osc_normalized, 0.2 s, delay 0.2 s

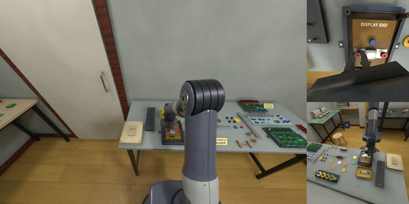R 478 55 851, 0 -1 -100, 31 -95 1, 19. Base. Camera 26 155 1504, 77 1 -64, 2 -100 0

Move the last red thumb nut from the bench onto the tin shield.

[-0.002, 0.001, -0.002, 0.016, -0.009, -0.666, 0.77, 0.000, 0.000, 0.000]
